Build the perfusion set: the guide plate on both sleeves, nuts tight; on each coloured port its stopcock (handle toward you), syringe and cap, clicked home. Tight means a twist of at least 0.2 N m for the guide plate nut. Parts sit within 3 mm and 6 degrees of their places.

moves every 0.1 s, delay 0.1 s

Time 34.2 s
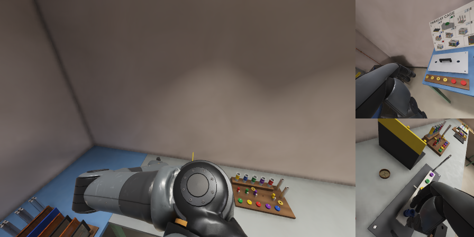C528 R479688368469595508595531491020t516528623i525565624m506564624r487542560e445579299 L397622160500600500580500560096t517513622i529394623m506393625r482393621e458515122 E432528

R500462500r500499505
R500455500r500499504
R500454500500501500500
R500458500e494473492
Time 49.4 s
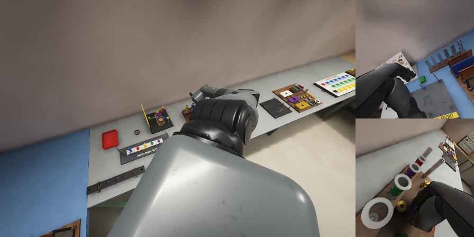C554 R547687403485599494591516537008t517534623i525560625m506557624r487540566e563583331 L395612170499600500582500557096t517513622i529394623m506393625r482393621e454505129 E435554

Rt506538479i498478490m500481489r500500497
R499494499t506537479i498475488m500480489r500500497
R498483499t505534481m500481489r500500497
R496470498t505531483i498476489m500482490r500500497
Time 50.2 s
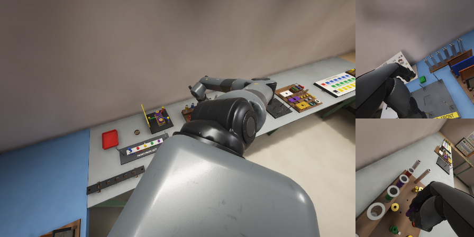C554 R542665399485599495591516537002t517539621i525561625m506555624r487540559e573568330 L395612170499600500582501557096t517513622i529394623m506393625r482393621e453505129 E435554

R466456474500500499500t502515494i499484493m500491495e507474501
R460466470t501514495i499485494m500492496r500501499e501485503
R455476466499500499500t502515495
R452486464499500499500t502519493i499484494m500491495r500501499
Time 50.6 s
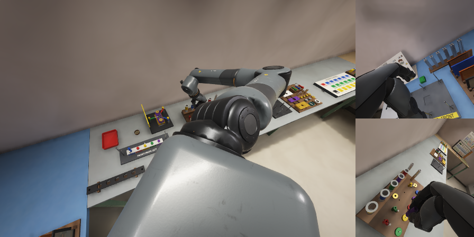C554 R525650386486599495592515537003t517537622i525560625m506555624r487542557e574560332 L395612170499600500582500557096t517513622i529394623m506393625r482393621e453505129 E435554

R451494463t502521492m500490495r500501499
R450499463500499499500t503522491i499483493m500489494e480515515
R450500463t502520492m500489495
R450500462t502519493m500490495
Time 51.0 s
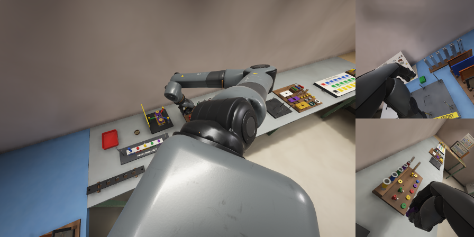C554 R504648370487599495591513538003t517538622i525560625m506555624r486543556e565565338 L395612170499600500582501557096t517513622i529394623m506393625r482393621e454505129 E435554

R450500462t502518493e465517519
R450500462500499499500t502517494i499484494m500491496e458511523
R451499464t502516494i499485494m500492496e452508523
R454499466t502515495i499486495m500493496e453507519
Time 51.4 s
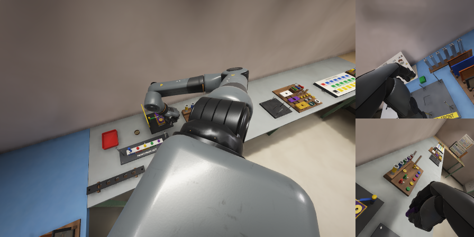C554 R482648353489599496591512539003t517537622i525559625m506554624r486543556e548571347 L395612170499600500582501557096t517513622i529394623m506393625r482393621e453505129 E435554

R460500470t502514495i499487495e456508513
R468500475500500500500t501513496m500494497e463507509
R476500481t501512496i499488495m500495497e470505506
R485500489e481503503
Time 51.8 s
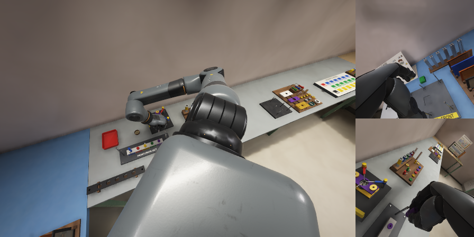C554 R468648342489599496591512539004t516536623i525559625m506554624r486543556e532574352 L395612170500600500582500557096t517513622i529394623m506393625r482393621e454505129 E435554

R493500495
R499499499499500500500t502514495m500494497
Rt502516494i499487495m500493497
Rt502517494i499486495
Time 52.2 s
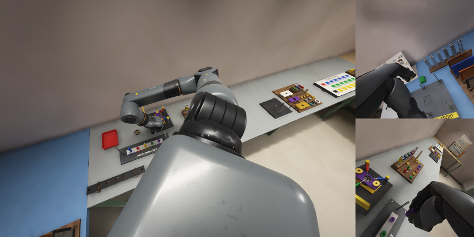C554 R466648341489599495591512539004t516536623i525559625m506554624r486543556e529575352 L395612170499600500582500557096t517513622i529394623m506393625r482393621e454505129 E435554

Rt502518493m500492496
R500502500500499499500t502517494
R498510501502497494500t502516495m500493497e486505500
R497520501503496490500t502515495e474508500
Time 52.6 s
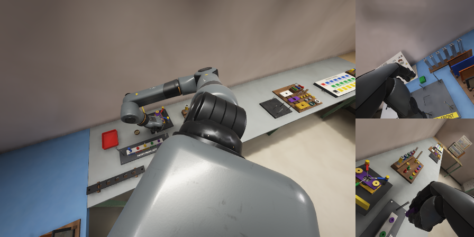C554 R466649341491599495591510540003t516536623i525559625m506554624r486543556e529575352 L395612170499600500582500557096t517513622i529394623m506393625r482393621e454505129 E435554

R497531501503496491500t502514495i499487495m500494497e471507500
R498539501502497494500t502512496i499490496m500496497e474507499
R500541501t501510497m500497498e481511496
R501539500501500500500t501509497
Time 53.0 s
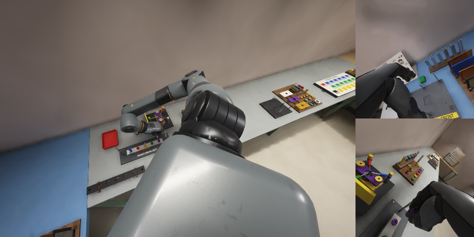C554 R466663342503600499590498544004t517536623i525559625m506554624r486543556e518578352 L395612170500600500582500557096t517513622i529394623m506393625r482393621e454505129 E435554

R501532499t501510497i499489496
R501523499t502512496m500496498
R500512500t502514496i499488496m500495498
hold
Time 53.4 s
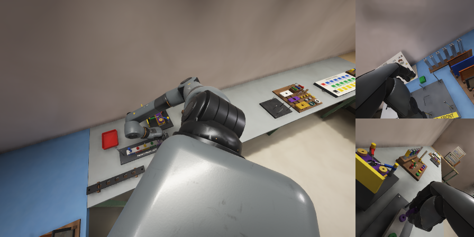C554 R466676342503600499590498544004t516536623i525559625m506554624r486543556e514585348 L395612170499600500582500557096t517513622i529394623m506393625r482393621e454505129 E435554

Rt502514495i499487495
Rt502512496i499489496
R501500500t501509498i499491497m500497499
R501505499500500501500t501508498
R502509498500499503500t501507498i499492497m500498499
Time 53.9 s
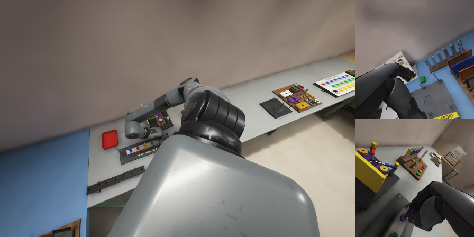C554 R466676342502600500590498544004t516535623i525559625m506554624r486543556e514585348 L395612170499600500582500557096t517513622i529394623m506393625r482393621e454505129 E435554

R501510498t501506498i499493497m500499499
R501509500t501504499i500495498r500500501
R500511500m500500501
R499512500t502509498i499493498m500499500r500500502
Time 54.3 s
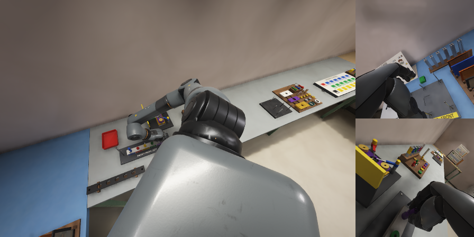C554 R466679342500600500590500545005t516534623i524558624m506554624r486543557e514586348 L395612170499600500582500557096t517513622i529394623m506393625r482393621e453505129 E435554

R499511501t503515495i499491497m500496499
Rt503516495i499492498m500494497r500500499
Rr500500499
Rt503515495
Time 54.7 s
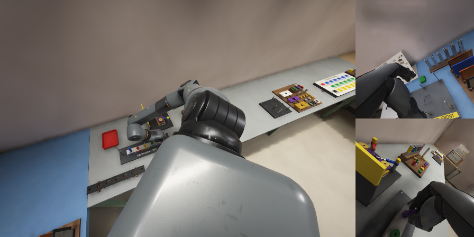C553 R466680342500600500590500545005t515534623i524558624m506554623r486543557e513586348 L395612170499600500582500557096t517513622i529394623m506393625r482393621e453505130 E435554

Rt503514495
R500511504t503514496i499493498
R500513505
R500515506t504518494i499491497m500494498
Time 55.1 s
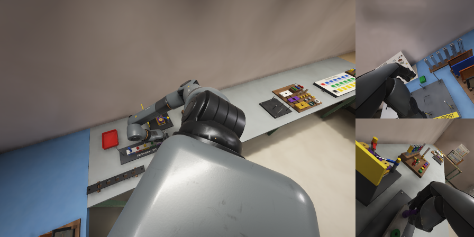C553 R466681342500600499589501545005t515534623i524558625m506553623r486543557e513587348 L395612170499600500582500557096t517513622i529394623m506393625r482393621e453505130 E435554

R500516506t504519494
R500515507t504520493i499491496m500493498
R499509504r500500499
Rt505515495i499492497m500495497
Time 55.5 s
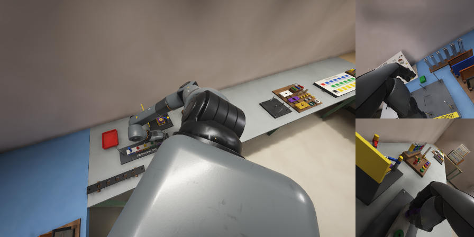C554 R466684342500600499589501545002t513536622i524557624m506552623r486543557e513588347 L395612170499600500582500557096t517513622i529394623m506393625r482393621e454505129 E435554

Rt505514496
Ri499491497m500494497
R501504502
R502502502
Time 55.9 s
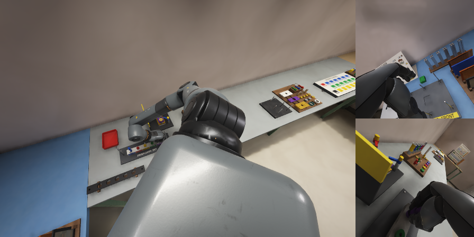C554 R466684342500600500589501545002t514536622i524557624m506552623r486543556e513588347 L395612170499600500582500557096t517513622i529394623m506393625r482393621e454505129 E435554

R502501501
R503500501t505513496i499492497m500496497
Rt505512497i499493498m500496498
Rt505511497
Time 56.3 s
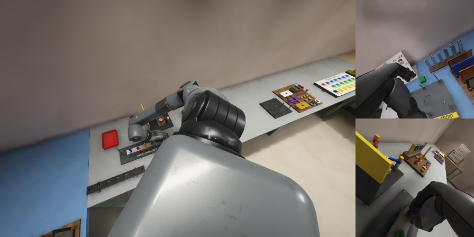C554 R466683342499600499589501545002t514535623i524557624m506552623r486543556e514587347 L395612170500600500582500557096t517513622i529394623m506393625r482393621e454505129 E435554

hold
Rt504509497i500495498m500497498
Rt503506499i500496499m500498499
Rt501502500i500499500m500499500
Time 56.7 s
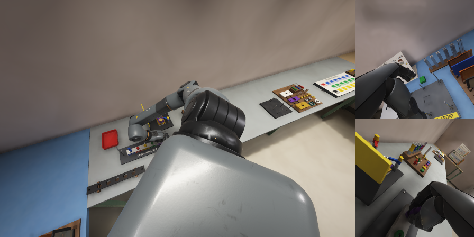C554 R466683342499600499589501545003t515535623i524558625m506552623r486543556e514587347 L395612170499600500582500557096t517513622i529394623m506393625r482393621e454505129 E435554

Rt500499500i500501500m500501500
Ri500501500m500502500
R501499501t500499500i500502500m500503500
R501492500t500499500i500503500m500503500
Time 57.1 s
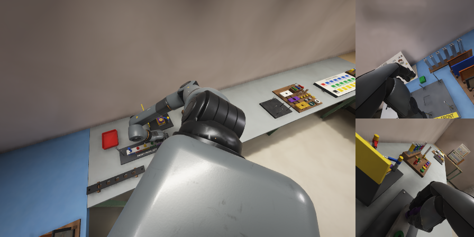C554 R466683342500600499589501545007t515532623i525559625m506553623r486543556e514587347 L395612170499600500582500557096t517513622i529394623m506393625r482393621e454505129 E435554

R500483500t501495500i501506500m500507500r500499502
R499478500t502495500m500509501r500499505
R499477501m500508501r500497506
R497481502t501500500m500508501r500498506
